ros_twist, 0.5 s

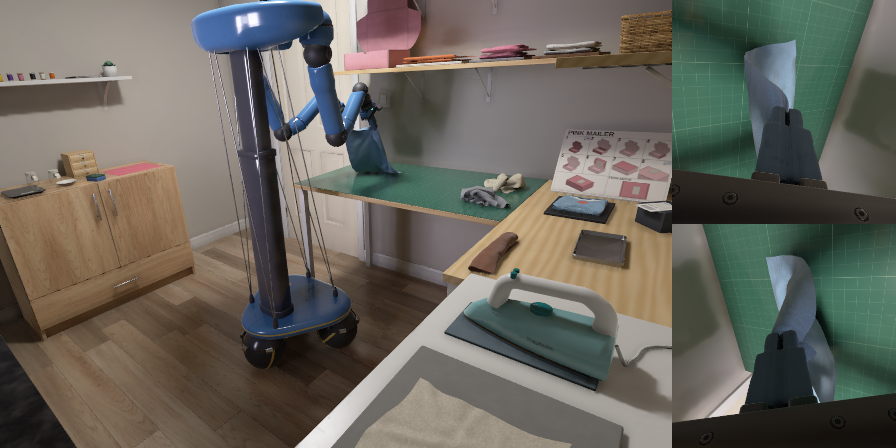R 566 -138 1096, 52 2 -85, -85 -6 -52, 3. L 542 49 1095, 52 0 -86, 86 -1 52, 2. Base. Camera -1194 -1401 1380, 70 62 -36, 65 -76 -6

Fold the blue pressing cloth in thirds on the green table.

right_twist: {linear: {x: -0.007, y: 0.035, z: 0.145}, angular: {x: 0.04, y: -0.55, z: -0.09}}
right_gripper: {position: 0.005}
left_twist: {linear: {x: 0.017, y: 0.043, z: 0.143}, angular: {x: -0.01, y: -0.56, z: 0.02}}
left_gripper: {position: 0.002}
cmd_vel: {linear: {x: 0.000, y: 0.000}, angular: {z: 0.000}}
